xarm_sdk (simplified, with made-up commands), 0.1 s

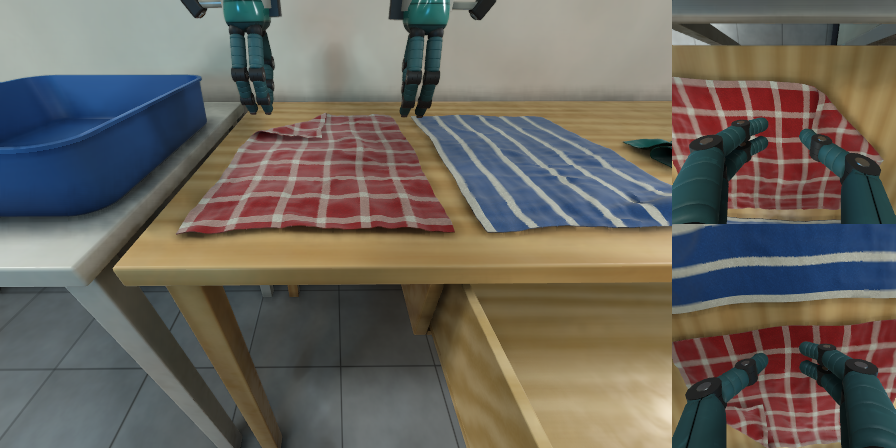R 637 -115 864, 0 0 -100, -100 4 0, 34, tips 0 -26 145, 12 25 147, -12 25 146. L 644 114 867, 0 -2 -100, 100 -4 0, 34, tips 0 26 146, 12 -25 147, -12 -25 147. Base. Head 0 38. Camera 188 0 972, 79 0 -61, 0 -100 0
right.set_servo_cartesian([637.3, -114.7, 864.3, 179.7, 0.2, -92.4])
right.set_gripper_position(228)
right.move_thumb(0.0, -26.1, 145.0)
right.move_index(11.5, 24.8, 146.6)
right.move_middle(-11.5, 24.7, 146.3)
left.set_servo_cartesian([644.1, 114.4, 866.8, -179.8, 0.9, 87.7])
left.set_gripper_position(229)
left.move_thumb(0.0, 25.9, 145.6)
left.move_index(11.5, -25.1, 146.6)
left.move_middle(-11.5, -25.1, 146.8)
base.move(0.0, 0.0, 0.0)
head.move(0.1, 37.9)

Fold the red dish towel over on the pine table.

right.set_servo_cartesian([636.3, -111.2, 851.3, 179.7, 0.2, -91.6])
right.set_gripper_position(230)
right.move_thumb(0.0, -26.3, 145.0)
right.move_index(11.5, 25.0, 146.6)
right.move_middle(-11.5, 24.9, 146.3)
left.set_servo_cartesian([641.6, 115.9, 853.8, -179.8, 0.9, 88.5])
left.move_thumb(0.0, 25.9, 145.7)
left.move_index(11.5, -25.0, 146.1)
left.move_middle(-11.5, -24.6, 146.7)
base.move(0.0, -0.2, 0.0)
